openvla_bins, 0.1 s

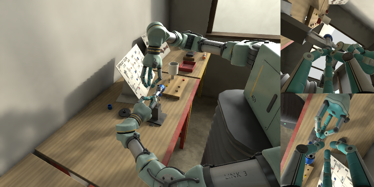R 46 -45 779, -10 93 36, -88 -25 40, 16, tips 0 -16 146, 14 8 147, -14 8 147. L 62 30 795, 51 -51 69, -78 -62 11, 0, tips 0 8 146, 7 -2 146, -9 1 147. Base. Camera 644, -6 -82 -57

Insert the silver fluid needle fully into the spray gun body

128 128 128 128 128 128 29 128 128 128 128 128 128 128 128 128 128 128 128 128 128 128 0 128 128 128 128 128 128 128 128 128 128 128 128
